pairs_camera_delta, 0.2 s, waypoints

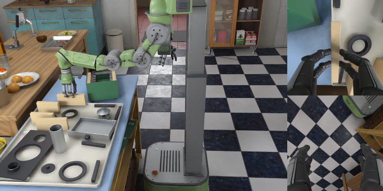R 198 -276 2470, 5 87 49, -76 35 -55, 126, tips 18 -74 147, 18 74 147, -18 74 147, -18 -74 147. L -448 -6 1869, 5 87 49, -10 49 -87, 16, tips 18 16 145, 18 -16 145, -18 -15 146, -18 16 146. Base. Camera 1756, -5 -87 -49

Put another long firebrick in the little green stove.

R: position x=+0 y=+0 z=+0 index index_x=+0 index_y=+0 index_z=+0 middle middle_x=+0 middle_y=+0 middle_z=+0 ring ring_x=+0 ring_y=+0 ring_z=+0 | L: position x=-2 y=-38 z=-21 rotation rx=+0.0 ry=+0.1 rz=-0.1 grip=-15 thumb thumb_x=+0 thumb_y=-17 thumb_z=-8 index index_x=+0 index_y=+25 index_z=-12 middle middle_x=+0 middle_y=+26 middle_z=-13 ring ring_x=+0 ring_y=-27 ring_z=-13 | base forward=+0 left=+0 turn_left=+0.0
